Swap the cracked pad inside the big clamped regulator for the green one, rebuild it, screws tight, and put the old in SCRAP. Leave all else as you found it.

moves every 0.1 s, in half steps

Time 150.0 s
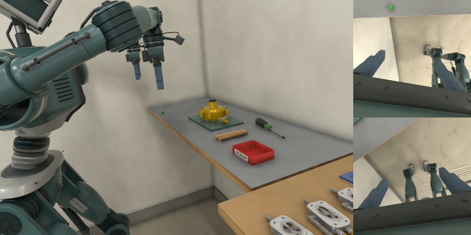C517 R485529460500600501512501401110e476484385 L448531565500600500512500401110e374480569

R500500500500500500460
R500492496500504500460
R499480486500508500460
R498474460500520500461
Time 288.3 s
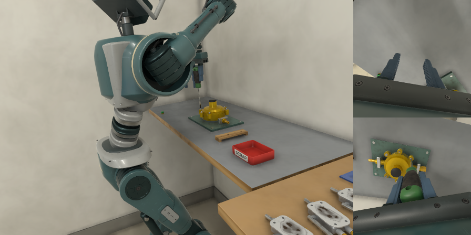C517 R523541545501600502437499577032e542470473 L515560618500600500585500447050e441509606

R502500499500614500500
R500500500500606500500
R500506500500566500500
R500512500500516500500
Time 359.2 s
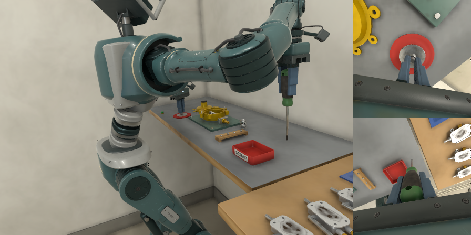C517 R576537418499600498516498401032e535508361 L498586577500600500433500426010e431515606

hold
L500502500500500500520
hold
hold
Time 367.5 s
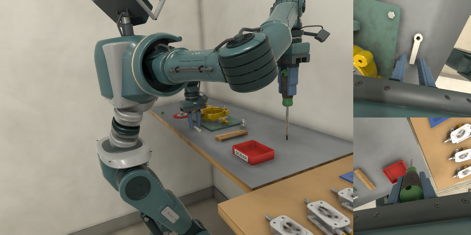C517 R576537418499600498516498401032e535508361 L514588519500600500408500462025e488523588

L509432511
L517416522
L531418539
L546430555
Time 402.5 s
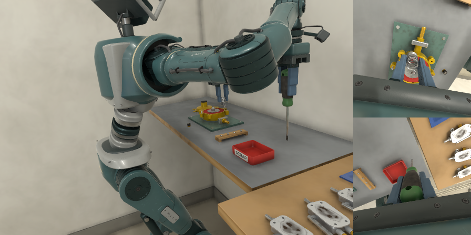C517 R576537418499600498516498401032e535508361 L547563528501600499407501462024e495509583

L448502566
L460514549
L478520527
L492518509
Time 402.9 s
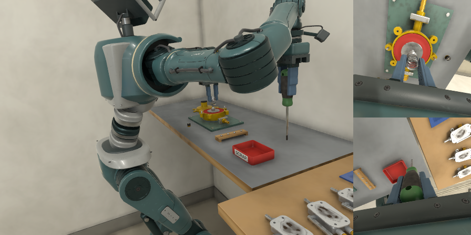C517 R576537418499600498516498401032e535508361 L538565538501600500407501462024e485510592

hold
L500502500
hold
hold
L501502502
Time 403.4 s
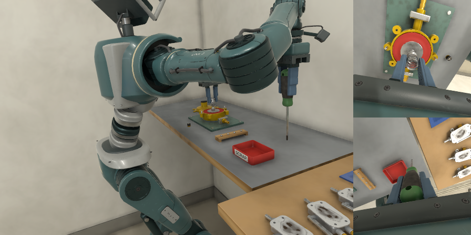C517 R576537418499600498516498401032e535508361 L538567539500600500407500462024e485511592

L501504502
L500508503
L500512503e500498500
L500514500
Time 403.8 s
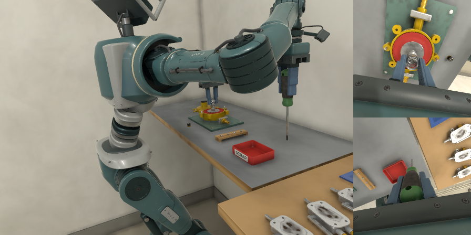C517 R576537418499600498516498401032e535508361 L538569539500600500408500462024e485511592

L500512500
L500508500
hold
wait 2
L499508498
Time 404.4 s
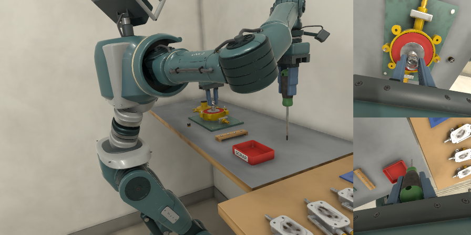C517 R576537418499600498516498401032e535508361 L538570539500600500408500462024e485511592

L499516498
L500514500
hold
L500502500500500500497
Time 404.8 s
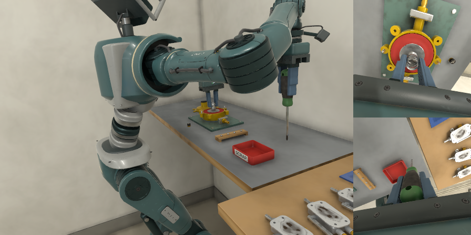C517 R576537418499600498516498401032e535508361 L538572539500600500408500462024e485513592

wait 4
L500502500500500500520
hold
hold
hold
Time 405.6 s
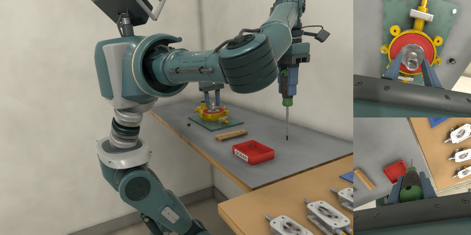C517 R576537418499600498516498401032e535508361 L538572539500600500408500462044e485513592

hold
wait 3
L500492500
L500476500
L499462508
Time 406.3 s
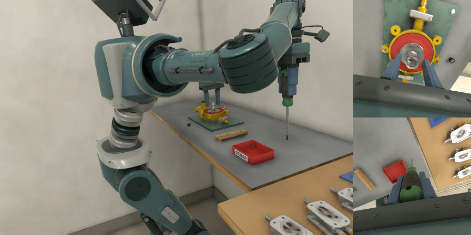C517 R576537418499600498516498401032e535508361 L538570539500600500407500462044e485512592

L499454521
L496456547500500500515
L492470577
L488486598
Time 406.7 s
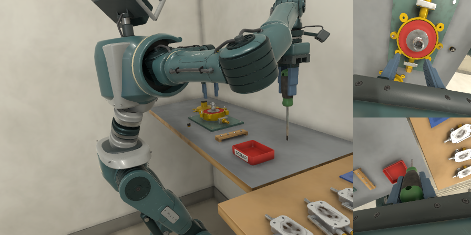C517 R576537418499600498516498401032e535508361 L537562549500600500408500462054e478508596

L488500604e441494529
L488510604501500502500
L489514603
L489520603
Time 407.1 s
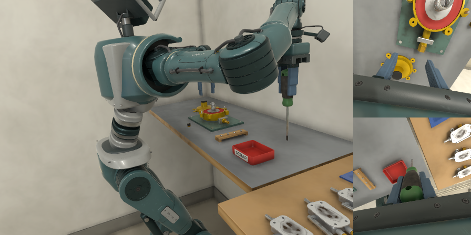C517 R576537418499600498516498401032e535508361 L534563571500600500408499462059e466508602

L490526600
L490532594502500499500
L490540581
L493538559
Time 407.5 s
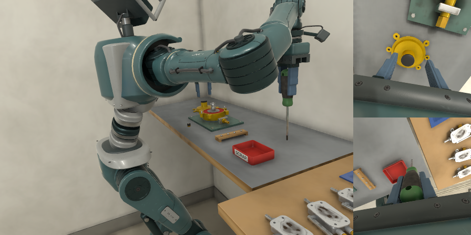C517 R576537418499600498516498401032e535508361 L532570591500600499407500462059e458512604

L495532532
L499520511
L500510503
hold
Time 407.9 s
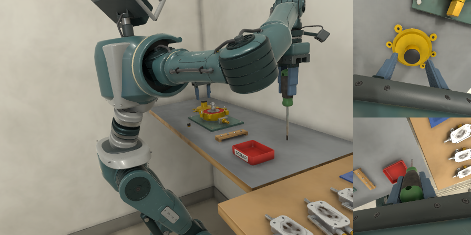C517 R576537418499600498516498401032e535508361 L531574596500600500407500462059e457514604

hold
L500512500e500496500
L500526500
L500530500
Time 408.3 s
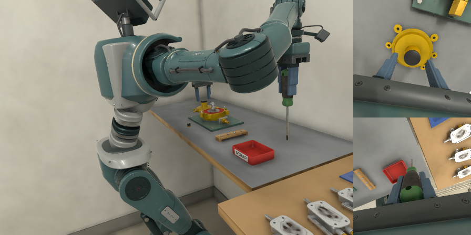C517 R576537418499600498516498401032e535508361 L532577596500600500408500462059e458514604

L499528498
L499524498
L500520500
L500510500
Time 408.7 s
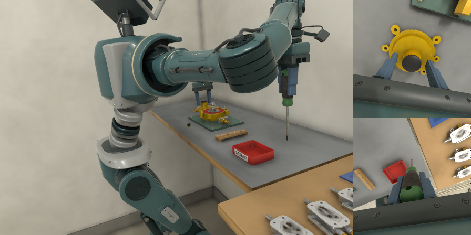C517 R576537418499600498516498401032e535508361 L531583596500600500408500462059e458516604

L500504500
L500500500
hold
L500500500500500500460
L500500500500500500460
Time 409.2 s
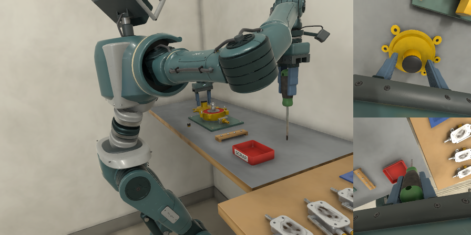C517 R576537418499600498516498401032e535508361 L531583596500600500408500462059e458516604

L500500500500500500460
L500500500500500500460
L500500500500500500460
hold
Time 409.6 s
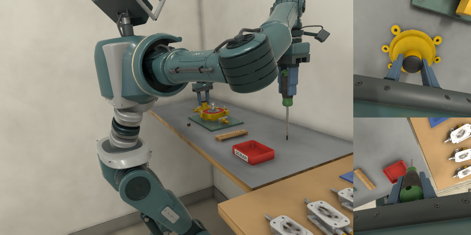C517 R576537418499600498516498401032e535508361 L531583596500600500408500462036e458516604

L500498500
L500484500
L500466500
L502444499
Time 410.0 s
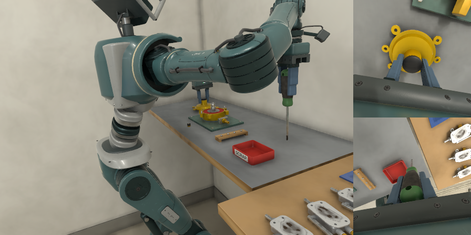C517 R576537418499600498516498401032e535508361 L531578596500600500408500462036e458515604

L501430492
L504428466
Re501500502 L507436438e518472496
L511446417e529472492
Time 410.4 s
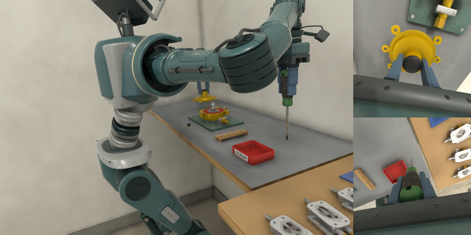C517 R576537418499600498516498401032e535508361 L533564586500600500408500462036e459510604

L513454406
L510464400
L511470397
L512476399
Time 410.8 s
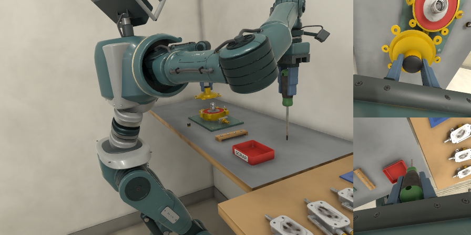C517 R576537418499600498516498401032e535508361 L535557565500600501408500462036e468506601

L512480399
L511488397e556484471
L509498401498500501500
L509516424
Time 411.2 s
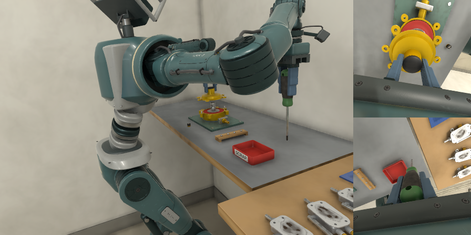C517 R576537418499600498516498401032e535509362 L537555544500600501408500462036e481504594

L506532449
L501538476
L499530493
L500514500
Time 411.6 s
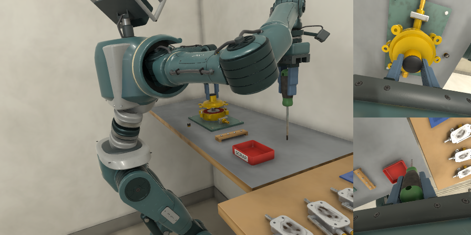C517 R576537418499600498516498401032e535509362 L538563539499600500408500462036e485507592

L500502503
hold
hold
L500508500
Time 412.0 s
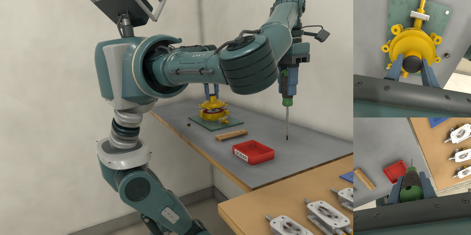C517 R576537418499600498516498401032e535509362 L538563539500600500408500462036e485508592

L500518500
L500522500
L500520500
L500512500
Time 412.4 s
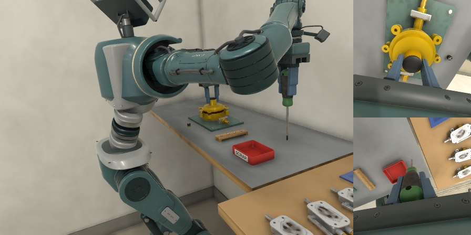C517 R576537418499600498516498401032e535509362 L538567539500600500408500462036e485510592

hold
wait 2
L500502500
L500508500
L500510500
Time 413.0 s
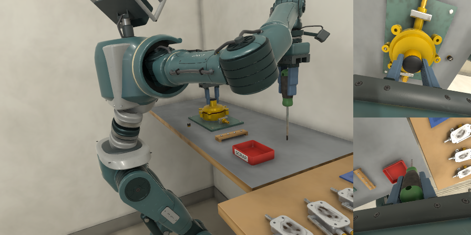C517 R576537418499600498516498401032e535509362 L538568539500600500408500462036e485511592

L500508500
L500504500
hold
hold
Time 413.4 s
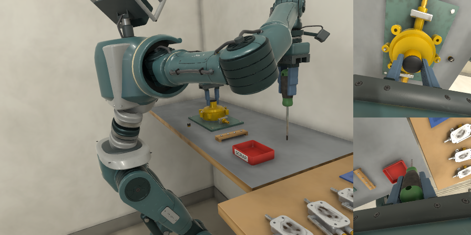C517 R576537418499600498516498401032e535509362 L538570539500600501408500462036e485511592

L500502500500500500523
hold
hold
hold
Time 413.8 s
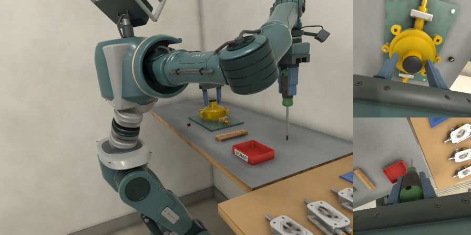C517 R576537418499600498516498401032e535509362 L538570539500600501408500462059e485511592

hold
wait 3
L500492500
L500478500
L499464496500502500500
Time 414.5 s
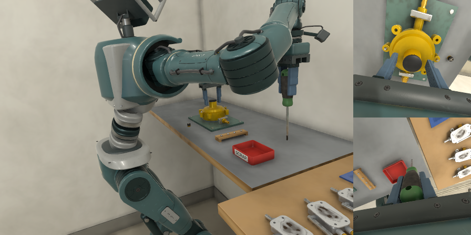C517 R576537418499600498516498401032e535509362 L538568539500600500408500462059e485510592

L499454486500506500500
L499460460500512500460
L499480422500518500500e544486465
L498504394498522501500e560490447
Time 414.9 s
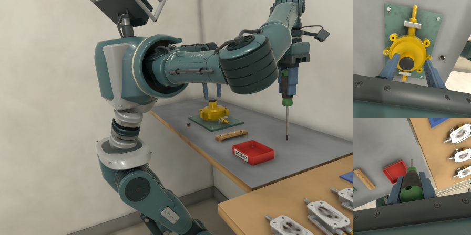C517 R576537418499600498516498401032e535508362 L538560530500600500405500470049e490507588

L498518382500522500500e568502434
L497528377500522500500e569514423
L497536377499520498500
L498542382497520500500
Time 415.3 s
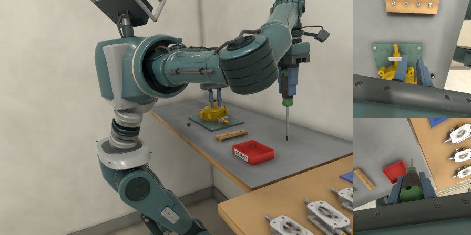C517 R576537418499600498516498401032e535509362 L538566504500600500401500486019e505509571

L499548386500520500500
L498552397500520500500
L498552417499520498500
L499544444499516498500
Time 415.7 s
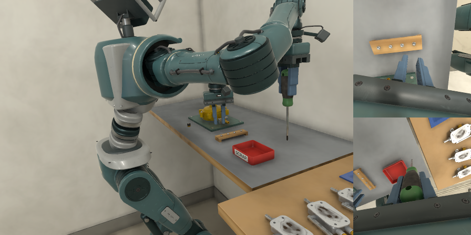C517 R576537418499600498516498401032e535508362 L538577482500600501400500501019e514515553

L499536470
L499522488
hold
hold
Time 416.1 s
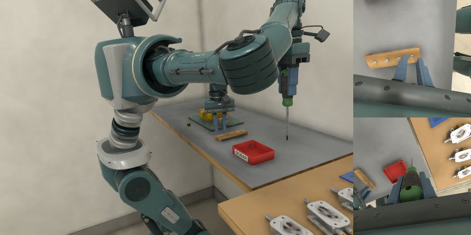C517 R576537418499600498516498401032e535509362 L537582478500600500400500504019e515519549

hold
L501500502500502500500
hold
L503502500
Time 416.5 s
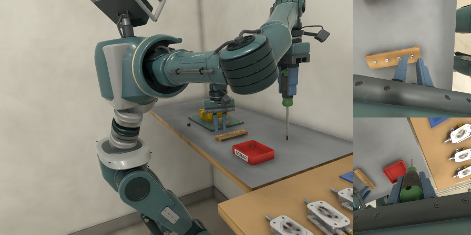C517 R576537418499600498516498401032e535509362 L537582478500600500400500505019e515519549

L503504500
L500508500498500501500
L500512500
L501516502
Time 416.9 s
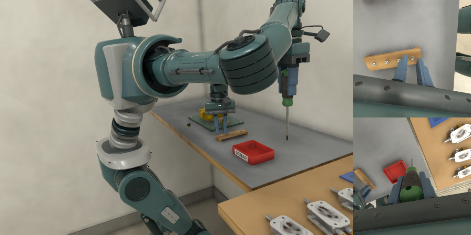C517 R576537418499600498516498401032e535509362 L538584478500600500400500505019e515520549

L500518500
L500514500
hold
hold
hold
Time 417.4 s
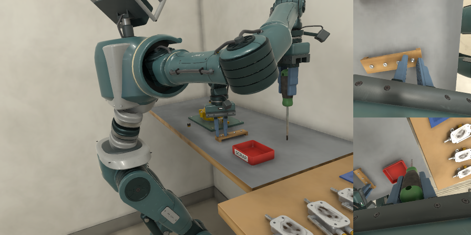C517 R576537418499600498516498401032e535509362 L538587478500600500400500505019e514521549

L500500500500500500480
hold
hold
hold
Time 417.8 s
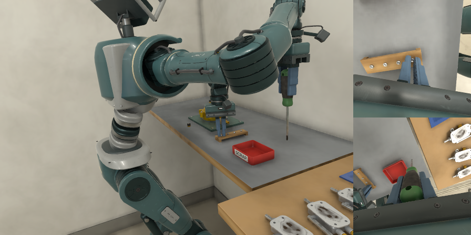C517 R576537418499600498516498401032e535509362 L538587478500600500400500505007e514521549

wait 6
L500496500
L500490500e502486499
L500482500
L499476498
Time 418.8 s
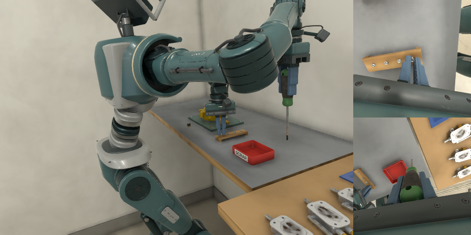C517 R576537418499600498516498401032e535508361 L538585478500600500400500505007e515519549

L498472504500496500500
L498468514500490500500
L493464539500474500500
L484458574500452500500
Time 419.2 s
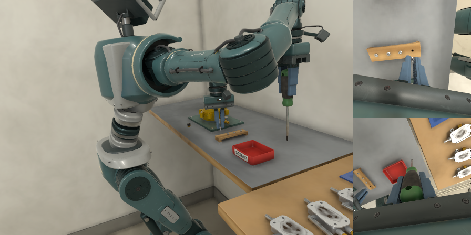C517 R576537418499600498516498401032e535508361 L537578482500600500400500496007e514516553

L479454603501440502500
L474460619501440502500
L472468626501444502500e431476610
L472476629501446502500e419478604
